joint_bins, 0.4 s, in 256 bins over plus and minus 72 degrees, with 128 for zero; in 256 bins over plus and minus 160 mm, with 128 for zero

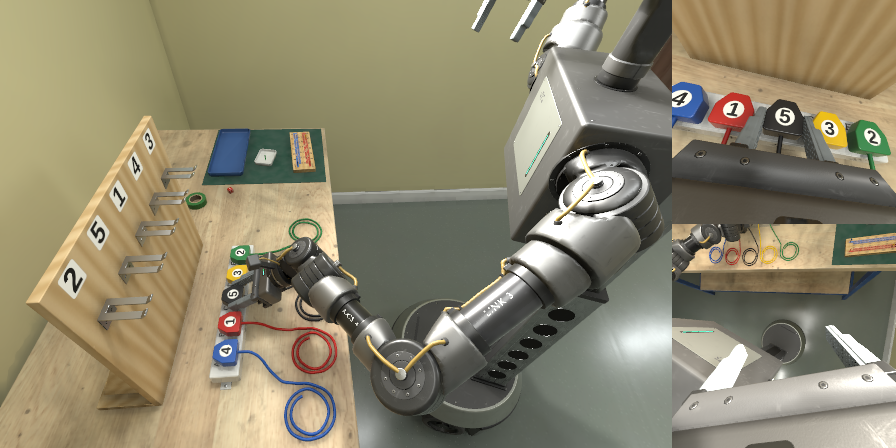R joints 15 138 48 137 -27 55 -9, 259 -180 516, 25 35 -90, 63 -77 -12, 110. L joints 47 45 -61 94 -19 -67 -84, 687 385 60, 75 31 -58, 38 -93 -1, 49. Torso joints 791. Camera 365 715 739, 18 -66 -72, -95 -30 3

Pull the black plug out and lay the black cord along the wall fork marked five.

126 130 128 127 129 127 128 255 146 136 96 137 167 125 114 82 128
